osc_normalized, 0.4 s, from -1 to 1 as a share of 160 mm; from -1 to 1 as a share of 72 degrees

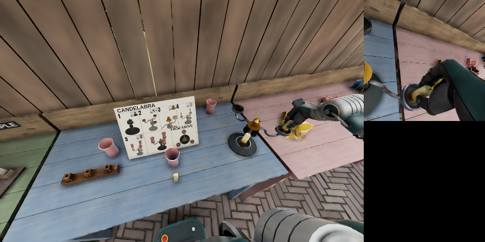R 372 -613 228, 2 1 -100, 81 -58 1, 15, tips 15 32 124, 21 62 125, 4 62 125, -13 57 122, -27 59 110. Base. Camera 128 -27 665, 66 -16 -74, -25 -97 0

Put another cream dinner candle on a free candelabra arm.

[-0.003, -0.003, 0.036, 0.000, 0.000, 0.000, 0.60, -0.007, -0.066, 0.015, 0.006, 0.055, 0.012, -0.003, 0.041, 0.009, 0.000, 0.016, 0.000, 0.000, 0.016, 0.000, 0.000, 0.000, 0.000]
